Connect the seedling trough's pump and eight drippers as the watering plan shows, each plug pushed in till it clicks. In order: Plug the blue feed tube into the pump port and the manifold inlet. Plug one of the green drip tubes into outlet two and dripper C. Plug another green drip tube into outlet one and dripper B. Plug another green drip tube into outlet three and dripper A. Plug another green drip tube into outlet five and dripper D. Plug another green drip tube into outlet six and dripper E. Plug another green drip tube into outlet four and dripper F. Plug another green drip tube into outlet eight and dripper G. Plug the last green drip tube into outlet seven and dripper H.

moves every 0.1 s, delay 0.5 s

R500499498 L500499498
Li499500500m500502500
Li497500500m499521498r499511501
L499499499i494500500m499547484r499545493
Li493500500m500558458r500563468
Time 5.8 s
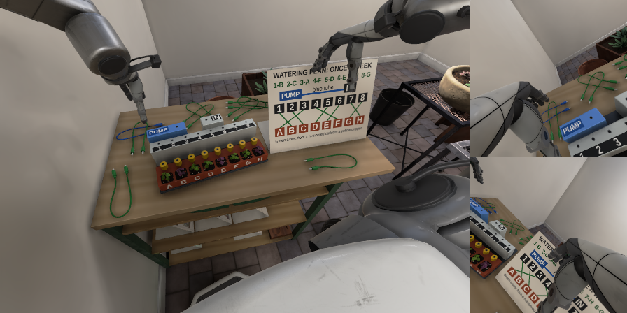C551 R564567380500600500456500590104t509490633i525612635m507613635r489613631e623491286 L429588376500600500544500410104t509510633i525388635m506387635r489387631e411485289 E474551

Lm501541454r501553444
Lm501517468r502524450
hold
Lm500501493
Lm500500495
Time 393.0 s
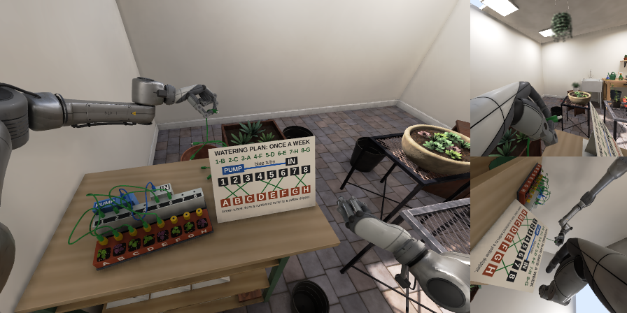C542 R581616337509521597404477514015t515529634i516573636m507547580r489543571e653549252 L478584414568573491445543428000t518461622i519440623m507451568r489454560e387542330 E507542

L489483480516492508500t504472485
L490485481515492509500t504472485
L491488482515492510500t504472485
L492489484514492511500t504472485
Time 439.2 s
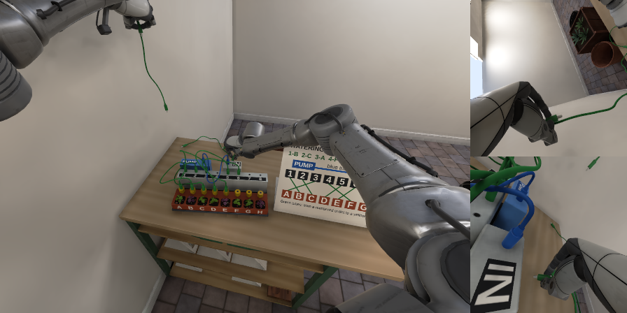C542 R495662435506599513419497558000t517541633i517562636m507548568r488547560e562567355 L418526447457551575413500450000t518460622i519439623m507451568r489453560e417517312 E481542

R498505496492512513500t505539478 Lt501471482
R499504498492512513500t505539478 Lt501471482
R500503498491511513500t505539478 Lt501471482
R500502499491511513500t505539478 Lt501471482
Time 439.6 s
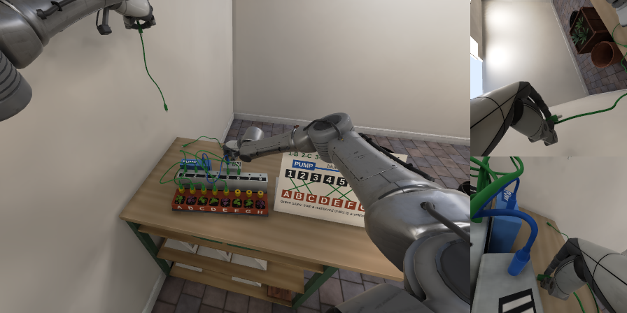C542 R491666431491600499432494573000t517541633i517562636m507548568r488547560e562572354 L418526447457551575413500450000t518460622i519439623m507451568r489453560e417517312 E481542

R500503499491511513500t505539478 Lt501471482
R501503501491511514500t505539478 Lt501471482
R502503502492511514500t505539478 Lt501471482
R501505501492510513500t505539478 Lt501471482
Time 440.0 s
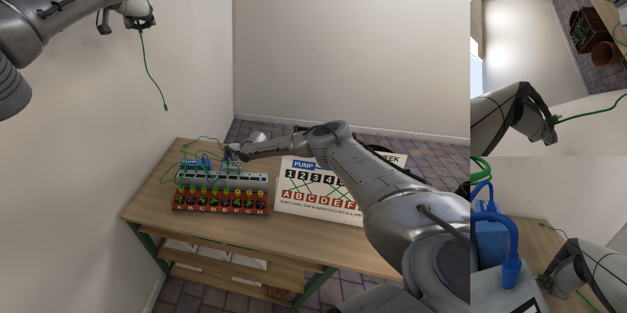C542 R489669430471595490446493584000t517541633i517562636m507548568r488547560e562577353 L418526447457551575413500450000t518460622i519439623m507451568r489453560e417517312 E481542

R500505500493508510500t505539478 Lt501471482
Rt505539478 Lt501471482
Rt505539478 Lt501471482i505523487
Rt505539478 Lt501471482
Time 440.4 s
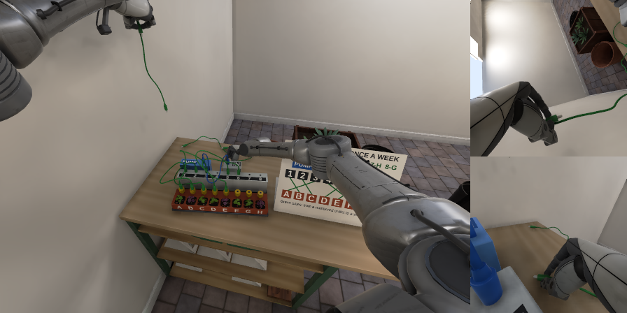C542 R488670431451586483461496592000t517541633i517562636m507548568r488547560e563586349 L418526447457551575413500450000t518460622i519439623m507451568r489453560e417517312 E481542

Rt505539478 Lt501471482
Rt505539478 Lt501471481
R500498497500500501500t505539478 Lt501471481
R499497496t505539478 Lt501471481
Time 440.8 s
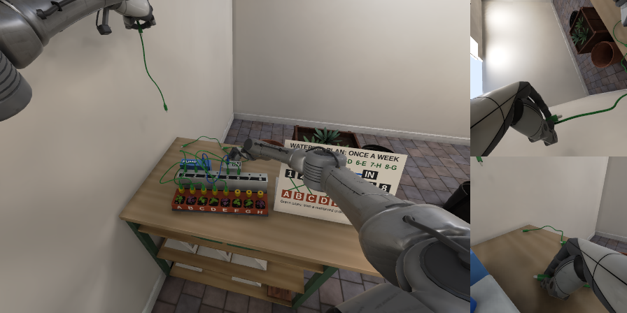C542 R488673432438576482472500596000t517541633i517562636m507548568r488547560e560593346 L418526447457551575413500450000t518460622i519439623m507451568r489453560e417517312 E481542

R499496495t505539478 Lt501471481
Rt505539479 Lt501471481
R500496496t505539478 Lt501471481
Rt505539478 Lt501471481
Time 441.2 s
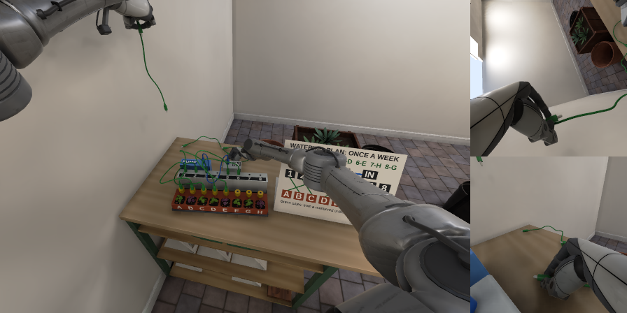C542 R488673433438576482472500596000t517541633i517562636m507548568r488547560e560593346 L418526447457551575413500450000t518460622i519439623m507451568r489453560e417517312 E481542

Rt505539478 Lt501471482
Rt505539478 Lt501471482
Rt502523490i505472488 Lt501471481
Rt500502499i500497499 Lt501471481i505524486
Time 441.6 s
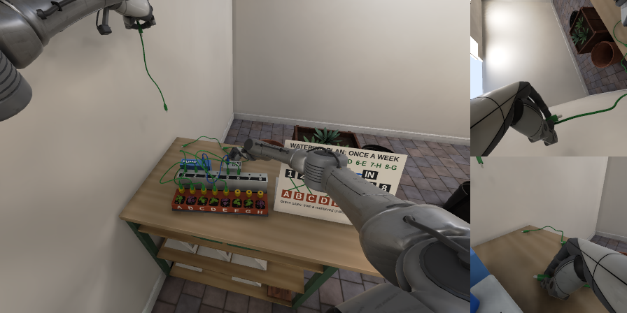C542 R488672432437576482472500596000t517541633i517562636m507548568r488547560e560593346 L418526447457551575413500450000t518460622i519439623m507451568r489453560e417517312 E481542

Rt500499500i500501500 Lt501471481
Lt501471481
Ri500501500 Lt501471481
Rt500500499 Lt501471481
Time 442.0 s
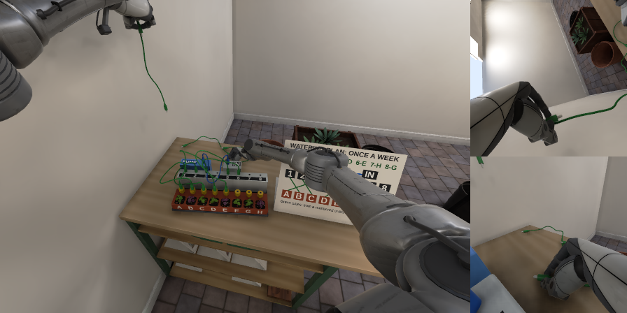C542 R488672432437576482472500596000t517541633i517562636m507548568r488547560e561593346 L418526447457551575413500450000t518460622i519439624m507451568r489453560e417517312 E481542

Rt499497499i499504499 Lt500471481
Rt498491500i499507498m500499505r500498505 Lt500471481
Rt498490501i499508498r500499506 Lt500471481
Rt499494502i500505500m500499509r501499506 Lt500471481
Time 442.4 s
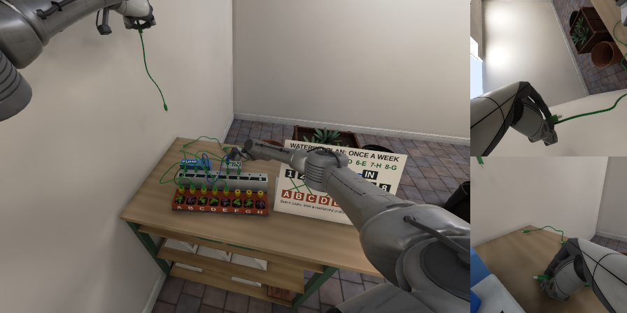C542 R488672432437576482472500596002t517538633i517565637m507548568r488547560e561593346 L418526447457551575413500450000t518460622i519439624m507451568r489453560e417517312 E481542

Rt500498501i500501501m499500505r501499505 Lt500471481
Rm499501504r500498504 Lt500471481
Rm500500502r500499504 Lt500471481
Rm500500502 Lt500471481
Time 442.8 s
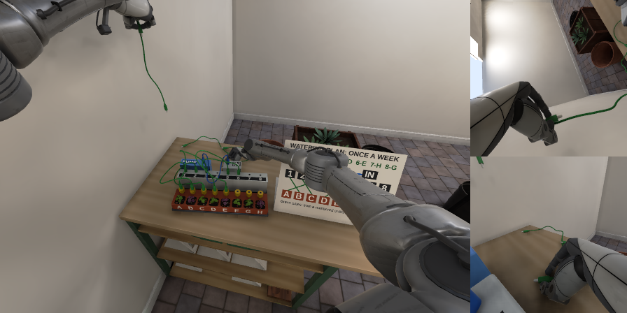C542 R488672432437576482472500596010t516533633i516570635m507548570r489545563e561593346 L418526447457551575413500450000t518460622i519439624m507451568r489453560e417517312 E481542

Rm500500502 Lt500471481
Rm500500502 Lt500471481
R501492499m500500502 Lt500471481
R503482501 Lt500471481
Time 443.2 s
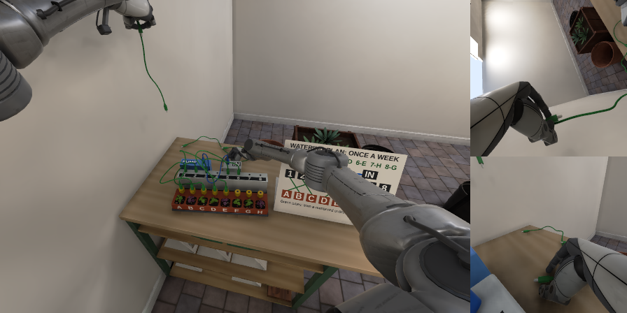C542 R488672432437576482472500596015t515529634i516573636m507547577r489544570e561593346 L418526447457551575413500450000t518460622i519439624m507451568r489453560e417517312 E481542

R507470503 Lt500471481
R511460502e521469510 Lt500471481
R513454501e524462510 Lt500471481
R514453499e524463507 Lt500471481
R513458497e521469504 Lt500471481
R511464496e517474501 Lt500471481
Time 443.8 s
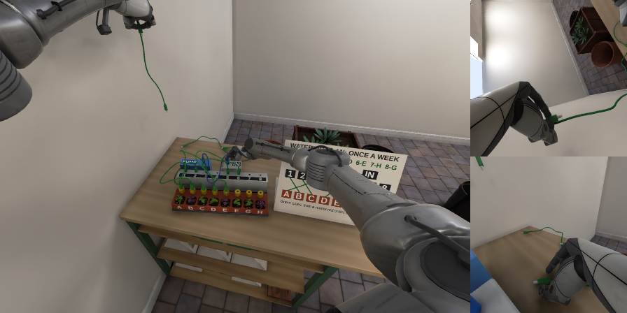C542 R489670433437576482472500596015t515529634i516573636m507547580r489544571e563592347 L418526447457551575413500450000t518460622i519439624m507451568r489453560e417517312 E481542

R507475496e510485500 Lt500471481
R503486496e503496500 Lt500471481
Re498504500 Lt500471481
Lt500471481
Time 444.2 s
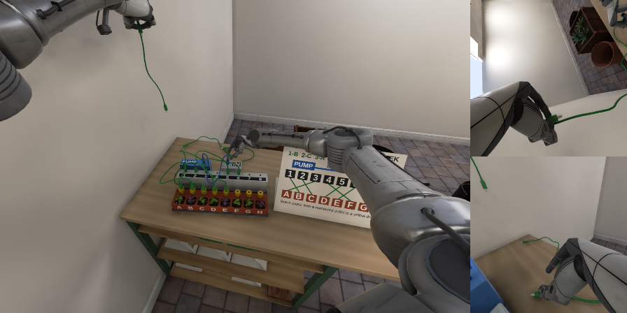C542 R494653434437576482472500596015t515529634i516573636m507547580r489544571e574577351 L418526447457551575413500450000t518460622i519439624m507451568r489453560e416517312 E481542

Lt500471481
Lt500471481
Lt500471481
R499499498 Lt500471481
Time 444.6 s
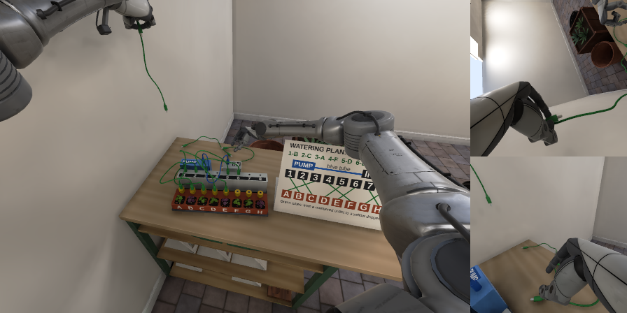C542 R497643434437576482472500596015t515529634i516573636m507547580r489544571e580567351 L418526447457551575413500450000t518460622i519439624m507451568r489453560e416517312 E481542

Lt500471481
Lt500471481
R498498498 Lt500471481
Lt500471481
L501500494501500500500t500471481
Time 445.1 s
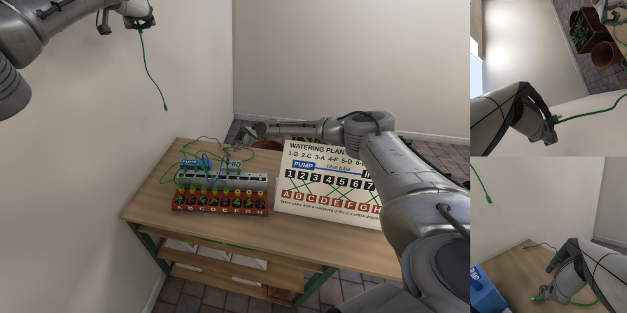C542 R497643434437576482472500596015t515529634i516573636m507547580r489544571e580567351 L418526447457551575413500450000t518460622i519439624m507451568r489453560e416517312 E481542

L504501495503502501500t500471481
L507502496506504502500t500471481
L511503496508506502500t500471481e485505498
L516503496508506501500t500471481e488505497
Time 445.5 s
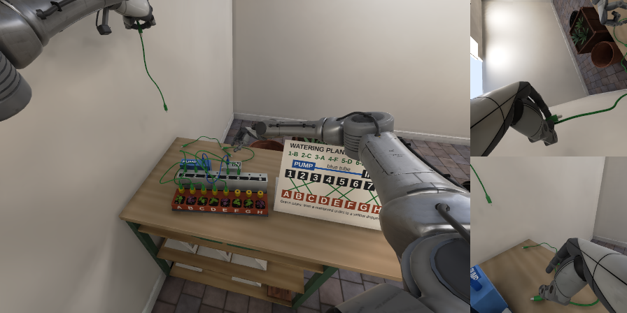C542 R497644434437576482472500596015t515529634i516573636m507547580r489544571e580568351 L418526447457551575413500450000t518460622i519439624m507451568r489453560e416517312 E481542

L522503495509507501500t500471481e489505498
L528504493509507501500t499475485i503520490e490507499
L533505491510507502500t499476486i503518491e490511500
L537506489510507501500t500474484i504521489e490524503
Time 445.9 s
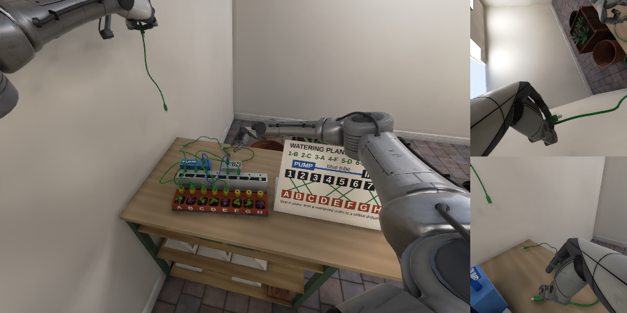C542 R497643434437576482472500596015t515529634i516573636m507547580r489544571e580568351 L420527447459546579411501453000t518460622i519439624m507451568r489453560e412517311 E481542

L543507486509506501500t500472482i503524486
L546506483508505500500t500472482
L548503479506502500500t500471482i505524486
L548500475503499499500t500471482
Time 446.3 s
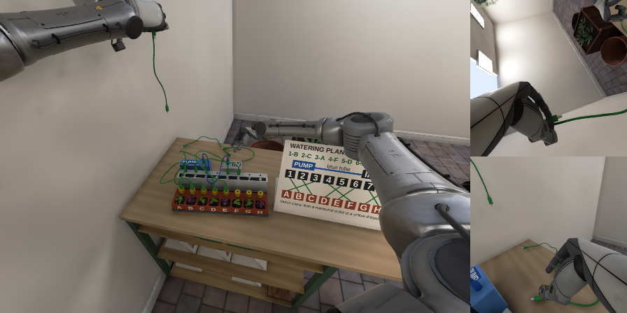C542 R497644434437576482472500596015t515529634i516573636m507547580r489544571e580568351 L430528447466535587408504462000t518460622i520439624m507451568r489453560e406517309 E481542

L546498471501495499500t500472482
L542497468499493499500t500472482
L537495466497492498500t500472482
L532494466495491498500t500471482
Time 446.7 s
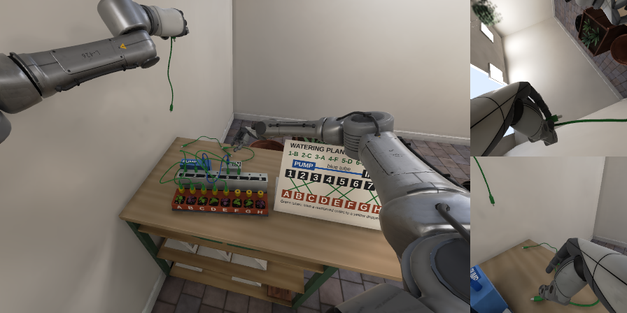C542 R497643434437576482472500596015t515529634i516573636m507547580r489544571e580568351 L449529442472525593405506469000t518460622i519439624m507451568r489453560e402529310 E481542

L526493469495491499500t500471482
L522493473495492500500t500472482
L516494476495493500500t500472482
L513495478495493500500t500472482
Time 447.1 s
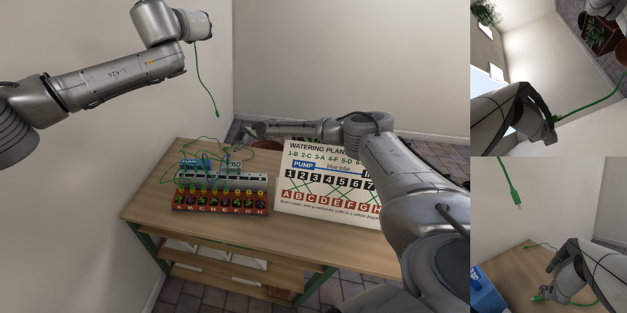C542 R497643434437576482472500596015t515529634i516573636m507547580r489544571e580568351 L467529431466525591407508463000t518460622i519439624m507451568r489453560e404538312 E481542

L508494481496494500500t500471482e510487501
L505493484497495500500t500471482
L501494490498497500500t500472482
L500497495t500475485i504520489
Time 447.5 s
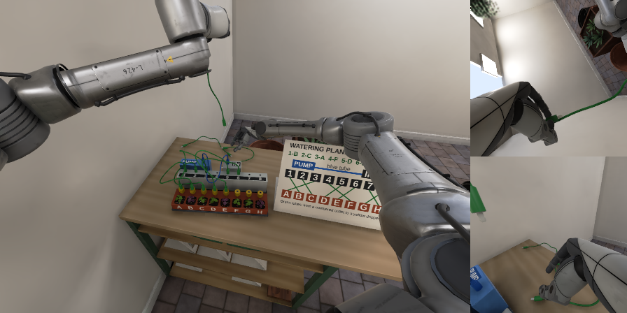C542 R497643434437576482472500596015t515529634i516573636m507547580r489544571e580568351 L477527419456531584412506452000t518460622i519439624m507451568r489453560e409535314 E481542

Lt498480488i502515493m500499498r500500499
Lt498486492i502511495
Lt498487493m500500499
Lt498487493m500501501r500500501
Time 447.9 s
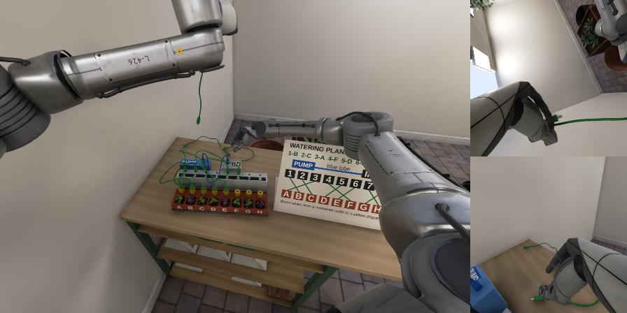C542 R497643434437576482472500596015t515529634i516573636m507547580r489544571e580568351 L480525413450535579416504445000t518460622i519439624m507451568r489453560e413529314 E481542

L499498498t498486493i502510495
L499498500t498486494
L498497501t498486494
L499498501t498486494
